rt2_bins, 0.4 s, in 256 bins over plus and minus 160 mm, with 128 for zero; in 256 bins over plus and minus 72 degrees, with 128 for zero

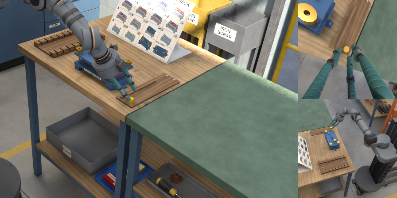R 423 -568 916, 49 -20 -85, 82 -22 53, 40. Base. Camera -559 -1476 1812, 64 52 -57, 68 -73 10

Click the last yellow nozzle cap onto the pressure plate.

0 137 124 129 139 163 137 174 128 128 128
